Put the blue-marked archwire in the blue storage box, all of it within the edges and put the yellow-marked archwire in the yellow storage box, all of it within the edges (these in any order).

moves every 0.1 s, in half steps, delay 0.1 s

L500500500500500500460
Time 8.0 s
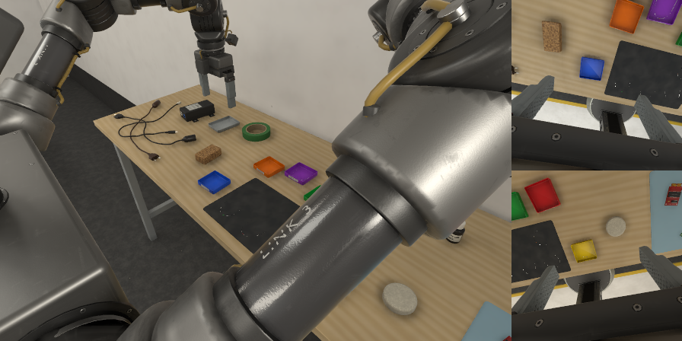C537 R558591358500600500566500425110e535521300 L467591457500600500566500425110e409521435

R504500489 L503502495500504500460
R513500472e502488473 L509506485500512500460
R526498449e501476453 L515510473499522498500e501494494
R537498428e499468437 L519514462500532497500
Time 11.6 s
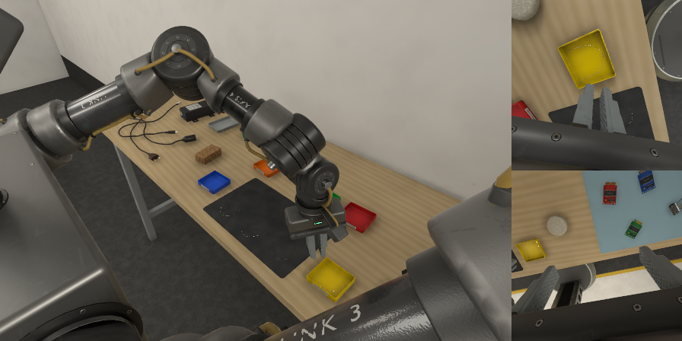C537 R580591314500600500566500425110e539516266 L524642360510599498401510491010e465544389

L510530484502534496500e512532493
L506524488502526496500e508524497
L502516493503516498500e504516499
hold
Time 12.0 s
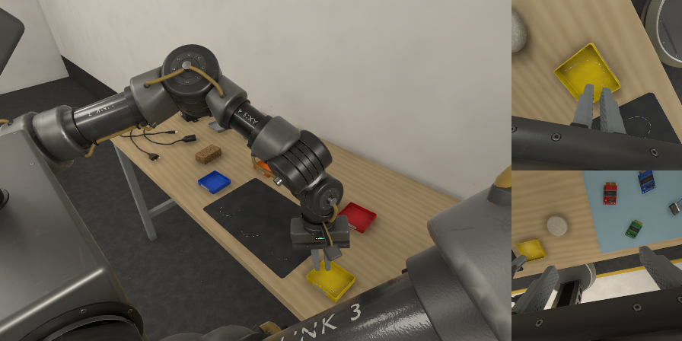C537 R580591314500600500566500425110e539516266 L526648357512599497401512512010e468551387

L500500500500502500500
hold
hold
L500510500
L500520500e504522505
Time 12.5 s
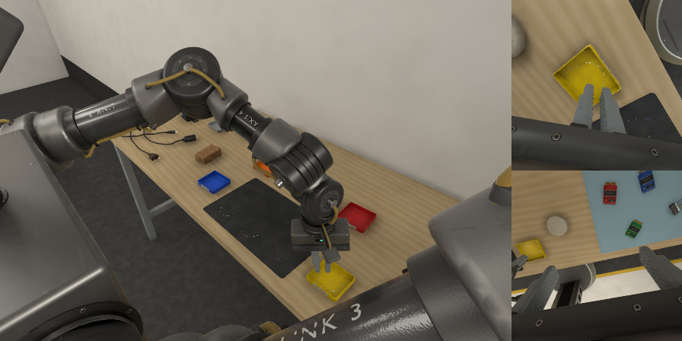C537 R580591314500600500566500425110e539516266 L526648357512599497402512514010e468552387

L498526501e505528506
L498526501e505530506
L498524501
L499520498
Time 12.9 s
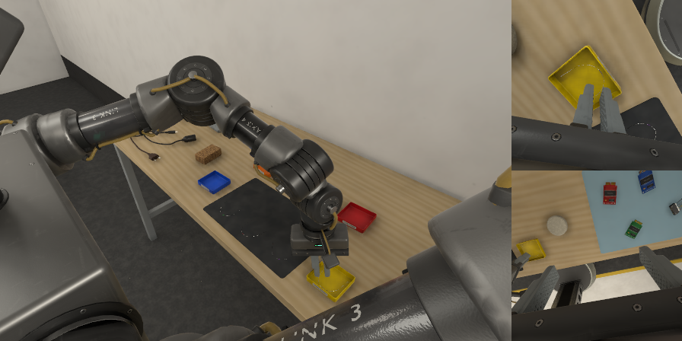C537 R580591314500600500566500425110e539516266 L526652357512599497402512514010e469557388

L500514500
L500510500
L496506501501500502500
L490502500
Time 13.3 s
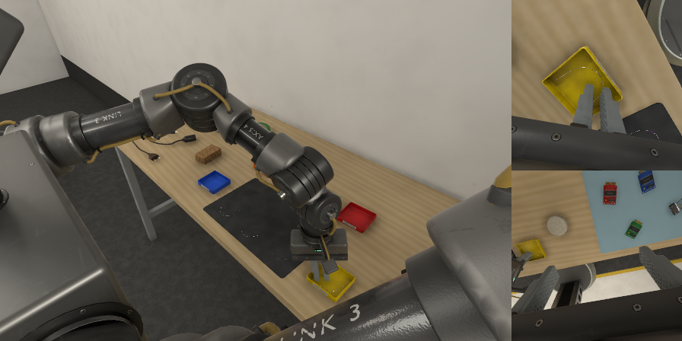C537 R580591314500600500566500425110e539516266 L526656357512599497402512514010e470560388

L486500501501500504500
L484498502502500506500
L481500505501500507500
L478500504502500509500
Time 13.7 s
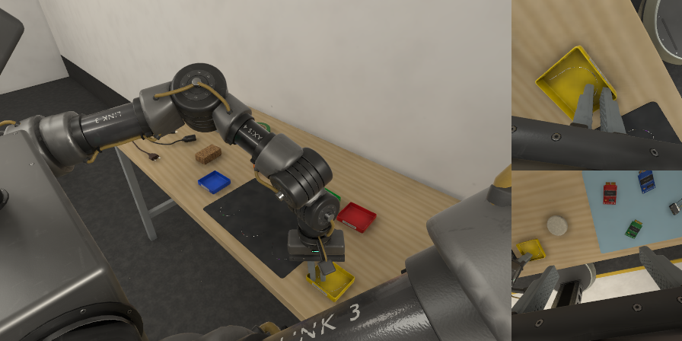C537 R580591314500600500566500425110e539516266 L524656357509600498401509514010e470559388

L475500504502500509500
L476500501503500508500
L480500503502498506500
L482500504502500506500
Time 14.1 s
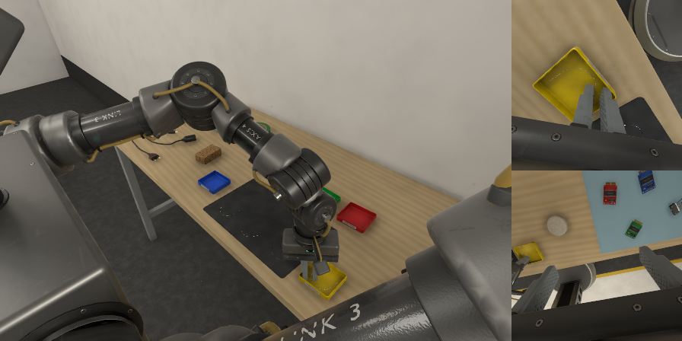C537 R580591314500600500566500425110e539516266 L520656358504600499401504514010e469559388

L487500503501500504500
L488500501501500504500
hold
hold
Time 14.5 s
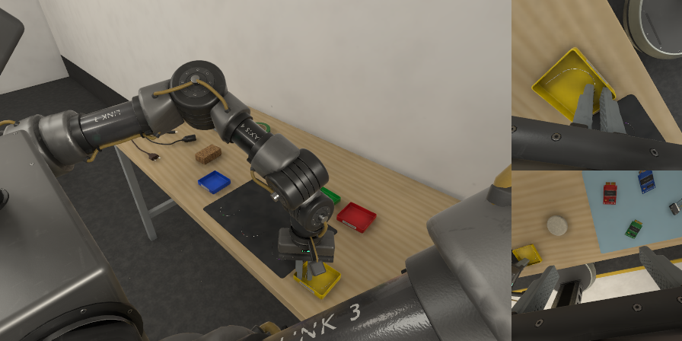C537 R580591314500600500566500425110e539516266 L516656358500600500401500513010e469558388

hold
hold
L503500500
L506500501500498500500
L506500501500496500500
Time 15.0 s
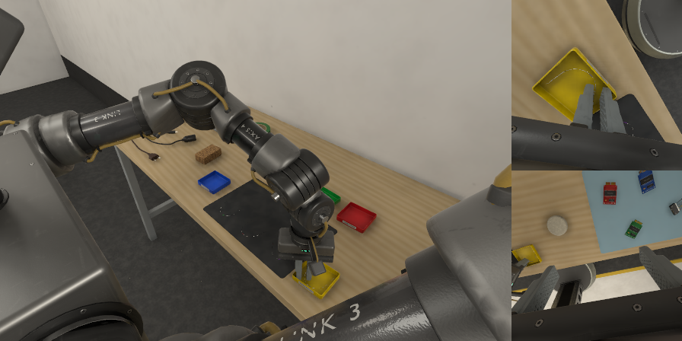C537 R580591314500600500566500425110e539516266 L516656358500600500401500513010e469558388

L504500502
L503502500500498500500
L501504502
L500504500
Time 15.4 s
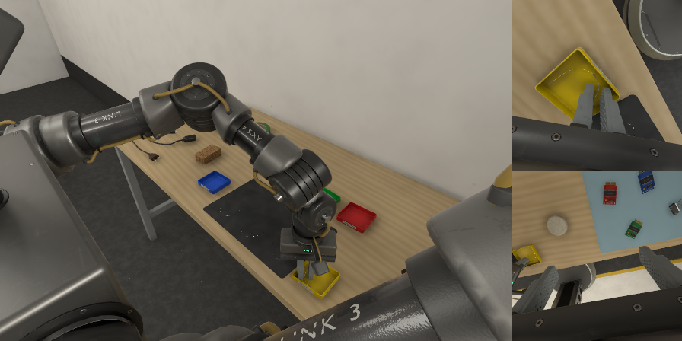C537 R580591314500600500566500425110e539516266 L517657358500600500401500511010e470559387

L500504500
L500504500
hold
L500504500e501514507
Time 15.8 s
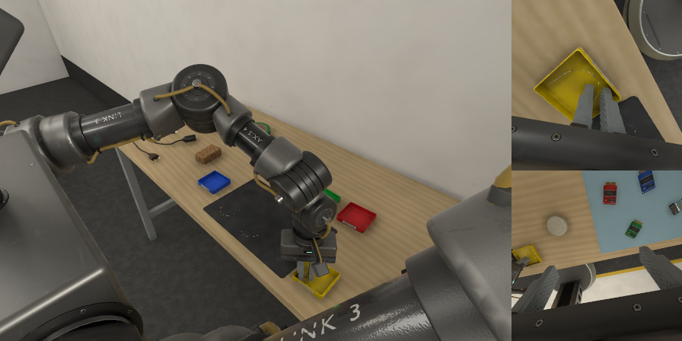C537 R580591314500600500566500425110e539516266 L517657358500600500401500511010e470560387

Le500518510
L498504501
L500504500
hold
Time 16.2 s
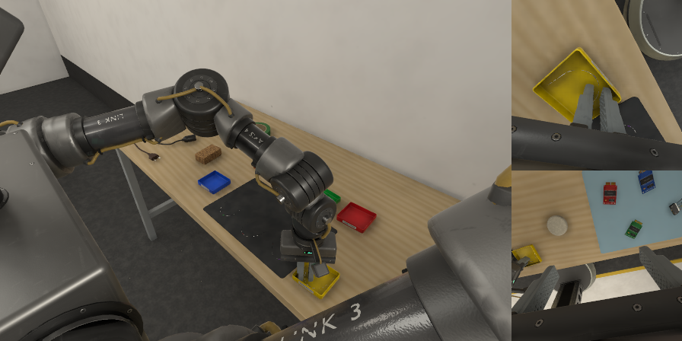C537 R580591314500600500566500425110e539516266 L517658359500600500401500511010e470562388

L500500500
hold
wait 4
L499500498500500500497
hold
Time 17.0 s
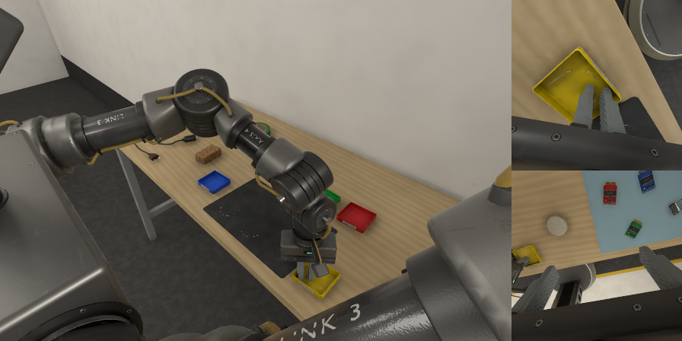C537 R580591314500600500566500425110e539516266 L517658359500600500401500511010e470562388

hold
L500500500500500500497
hold
hold
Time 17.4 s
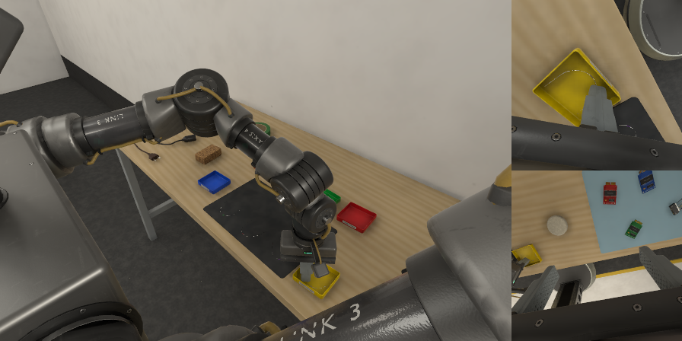C537 R580591314500600500566500425110e539516266 L517658358500600500401500511000e470562388

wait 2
L500488500
L500478500
L500468503
L500468503
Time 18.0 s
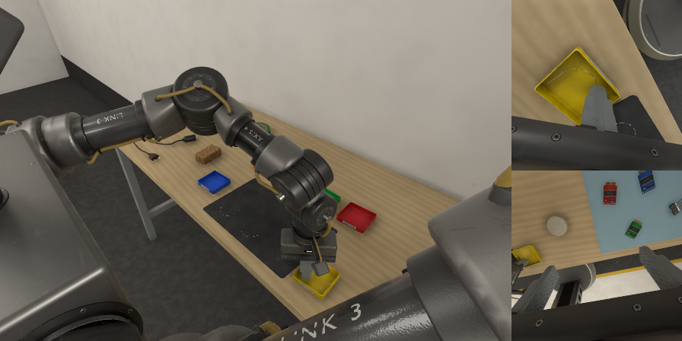C537 R580591314500600500566500425110e539516266 L517656358500600500401500511000e470561389

L500478500
hold
L500498500
hold
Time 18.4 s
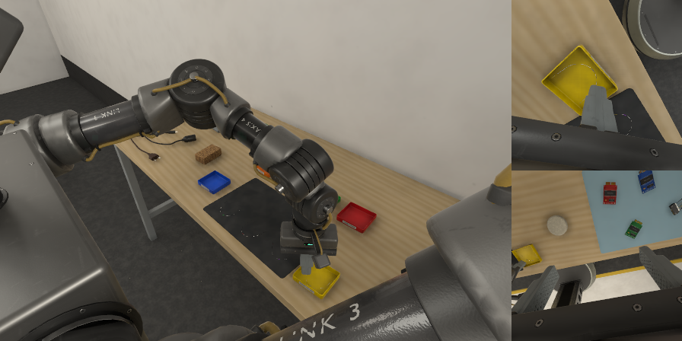C537 R580591314500600500566500425110e539516266 L517652359500600500401500511000e469558389

hold
L500500500502500499511
hold
hold
hold
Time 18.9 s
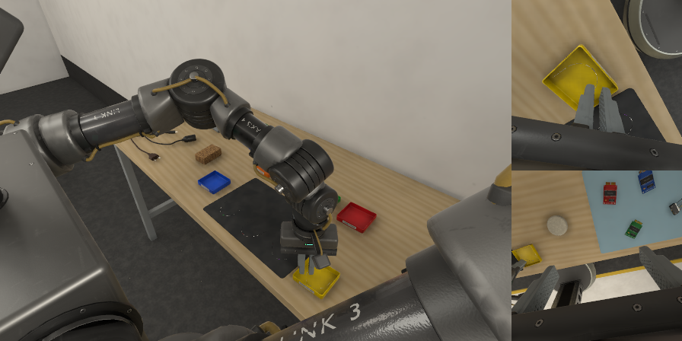C537 R580591314500600500566500425110e539516266 L517652359500600501401500511011e469558389

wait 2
L497502500500498500500
L497506500498496501500
L497510500498494501500
L498510501498494501500
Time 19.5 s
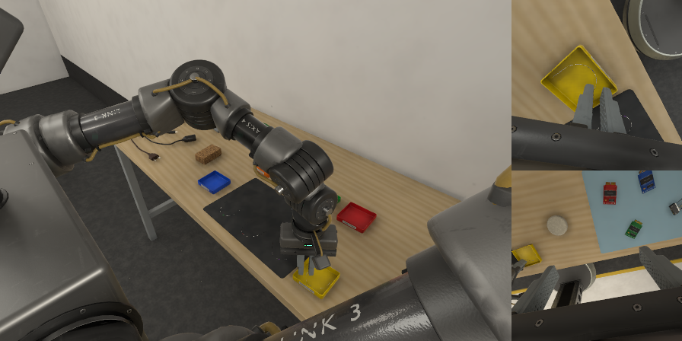C537 R580591314500600500566500425110e539516266 L517652359500600501401500510011e469558389

L498510501
L500510500500498500500
L500512500
L500512500
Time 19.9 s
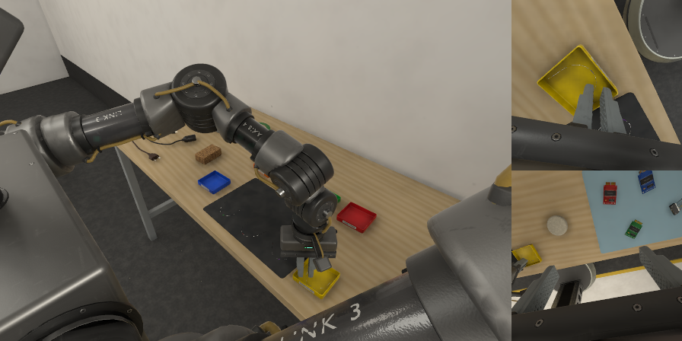C537 R580591314500600500566500425110e539516266 L517655359499600500400499507011e469560389

L500510500
L500510500
L500510500
hold
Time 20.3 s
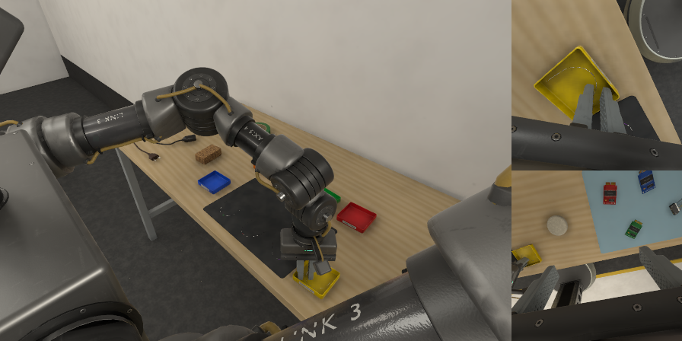C537 R580591314500600500566500425110e539516266 L517657359499600500400499507011e470562389

L499504498
L499504498
hold
L500504500
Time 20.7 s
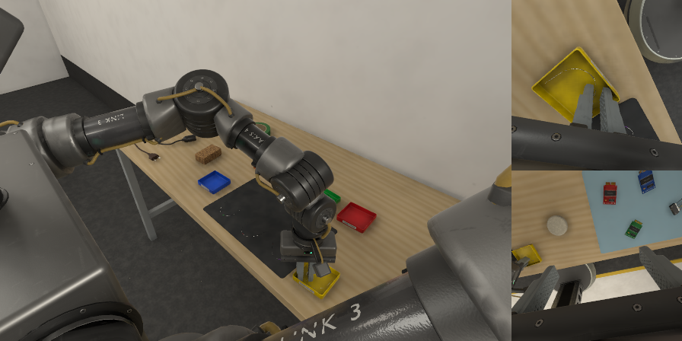C537 R580591314500600500566500425110e539516266 L517658358499600500400499507011e470563389

L500504500
L500500500
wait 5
L498500501500500500497
hold
hold
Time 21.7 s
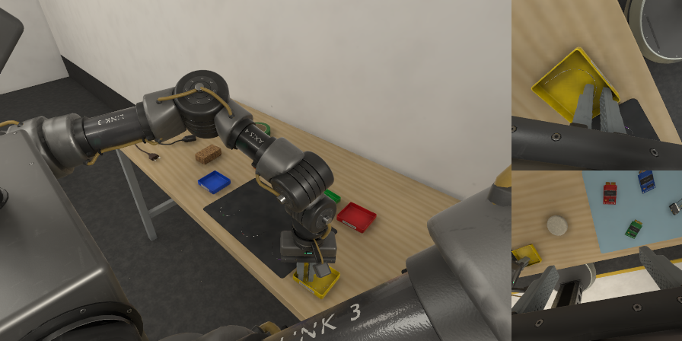C537 R580591314500600500566500425110e539516266 L517658358499600500400499507011e470563389

L500500500500500500497
hold
hold
hold
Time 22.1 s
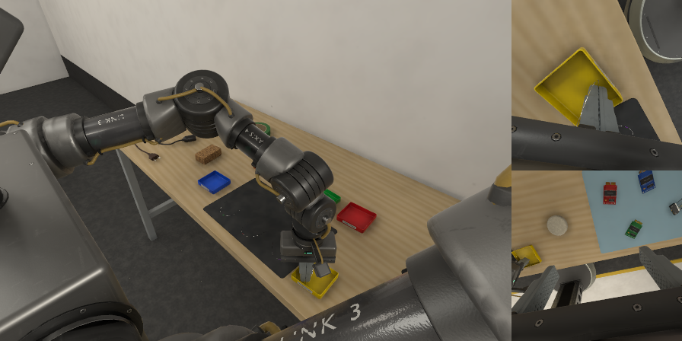C537 R580591314500600500566500425110e539516266 L517658359499600500400499507000e470563389

hold
L500488500
L500476500
L500468500
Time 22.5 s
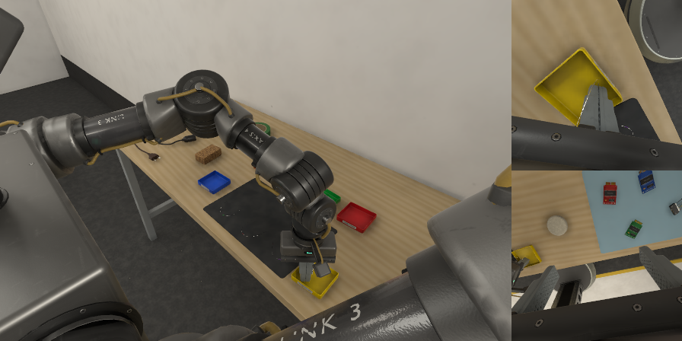C537 R580591314500600500566500425110e539516266 L517657358499600500400499507000e470562389

L500468500503500500500
L500478500
hold
hold
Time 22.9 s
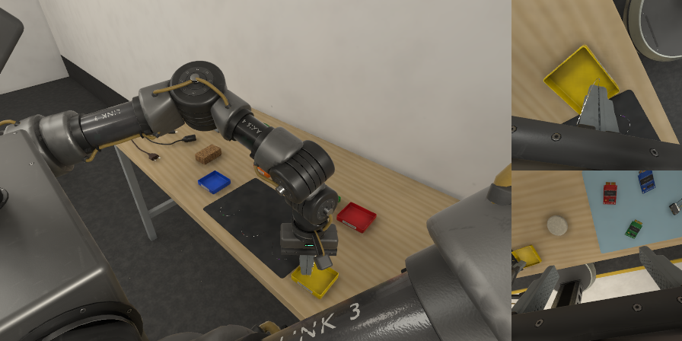C537 R580591314500600500566500425110e539516266 L517652359499600501400499507000e469558388

hold
L491486512
L481474525
L466464547
